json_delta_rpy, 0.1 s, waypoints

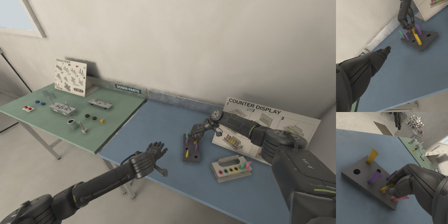R 574 -288 69, 0 0 -100, 32 95 0, 4, tips 13 29 105, 20 44 105, 5 46 105, -9 34 55, -18 33 50. L 463 -41 113, 8 -3 -100, -90 43 -9, 25, tips 46 -87 62, 23 -121 81, 4 -129 86, -15 -122 82, -33 -103 71. Base. Camera 137 -20 691, 74 -17 -65, -22 -98 0

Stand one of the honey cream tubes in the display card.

{"right": {"position": {"x": -1.0, "y": -1.1, "z": 25.2}, "rotation": {"roll": 0.1, "pitch": -0.2, "yaw": -0.5}, "grip": 0.00, "thumb": {"thumb_x": 1.0, "thumb_y": 14.1, "thumb_z": -4.7}, "index": {"index_x": -1.6, "index_y": -4.9, "index_z": -2.6}, "middle": {"middle_x": 0.0, "middle_y": -3.6, "middle_z": -2.4}, "ring": {"ring_x": 0.0, "ring_y": 0.0, "ring_z": -2.9}, "little": {"little_x": 1.0, "little_y": 0.0, "little_z": -1.9}}, "left": {"position": {"x": -0.4, "y": -0.4, "z": 0.3}, "rotation": {"roll": 0.1, "pitch": 0.2, "yaw": 0.0}, "thumb": {"thumb_x": 0.1, "thumb_y": 0.1, "thumb_z": 0.0}, "index": {"index_x": 0.0, "index_y": -0.1, "index_z": -0.1}, "middle": {"middle_x": 0.1, "middle_y": 0.0, "middle_z": -0.2}, "ring": {"ring_x": 0.1, "ring_y": 0.0, "ring_z": 0.0}, "little": {"little_x": -0.1, "little_y": -1.1, "little_z": -0.5}}, "base": {"forward": 0.1, "left": 0.1, "turn_left": 0.0}}
